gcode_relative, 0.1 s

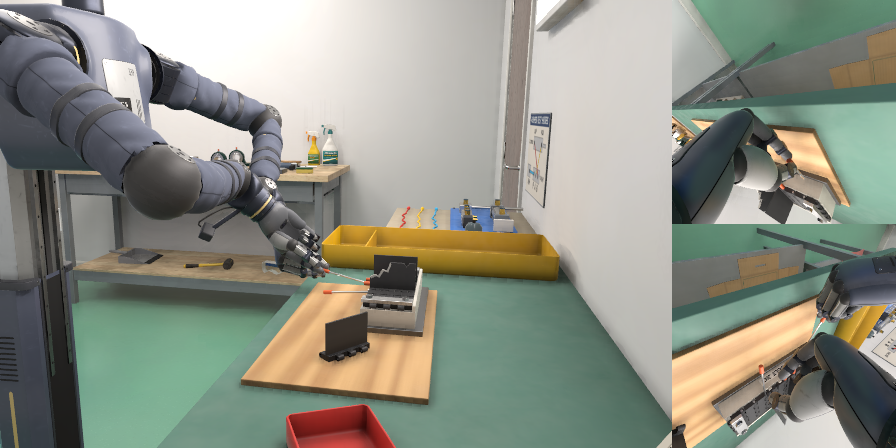R 479 -15 97, 81 -35 -47, 4 83 -55, 9, tips 15 30 125, 15 64 126, 6 43 74, -10 40 66, -21 39 60. L 468 133 49, 93 -10 -35, 33 63 70, 0, tips 15 -37 125, 16 -56 126, 6 -44 66, -10 -42 59, -21 -40 55. Base. Camera 630 -1007 373, -11 97 -19, 99 12 1

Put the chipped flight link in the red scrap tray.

T1 G91 G1 X8.5 Y-0.7 Z5.0 A2.2 B2.9 C-1.7 S8.7
